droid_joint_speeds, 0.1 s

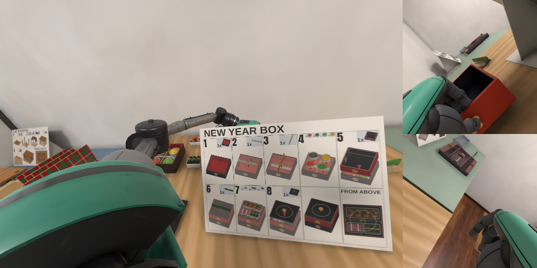R joints 154 28 -106 106 102 -105 110, 450 -96 316, -1 -2 -100, 72 -70 1, 41, tips 15 8 124, 15 85 126, 6 44 74, -10 40 66, -21 39 60. L joints 89 69 -87 64 154 -59 -87, 605 390 64, 27 -34 -90, -50 75 -44, 1, tips 16 -38 124, 20 -56 126, 4 -52 124, -13 -48 121, -26 -52 108. Torso joints 188. Base. Head 56 23. Camera 141 77 439, 42 77 -48, 82 -55 -16

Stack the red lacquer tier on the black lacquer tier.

[0.00, 0.00, 0.00, 0.01, 0.00, 0.00, 0.00, 0.58, 0.000, 0.000, 0.000, 0.000, 0.000, 0.000, 0.000, 0.000, 0.000, 0.000, 0.000, 0.000, 0.000, 0.000, 0.000, -0.04, 0.02, 0.15, 0.03, -0.11, -0.03, 0.10, 1.00, 0.000, 0.000, 0.000, 0.000, 0.000, 0.000, 0.000, 0.000, 0.000, 0.000, 0.000, 0.000, -0.011, -0.009, 0.000, 0.001, 0.000, 0.000, 0.00, 0.00, 0.00]
